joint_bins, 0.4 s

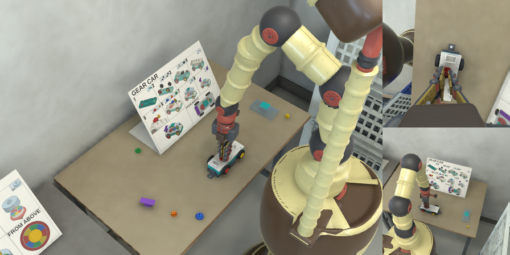R joints -3 6 45 113 1 16 -100, 407 19 73, -1 0 -100, 98 20 -1, 8. Torso joints 279. Base. Camera -192 903 1446, 43 -50 -75, -76 -64 -1

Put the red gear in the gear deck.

129 129 128 128 130 128 126 36 128 128 128 128
